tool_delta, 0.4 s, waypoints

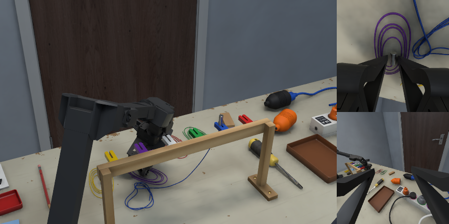R 632 422 998, -91 10 39, 40 10 91, 66. L -56 725 891, -22 97 13, -50 0 -87, 18. Camera 739, 0 53 85, 100 -1 0

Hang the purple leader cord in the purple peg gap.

R500500500500500500500 L500500500500500500488
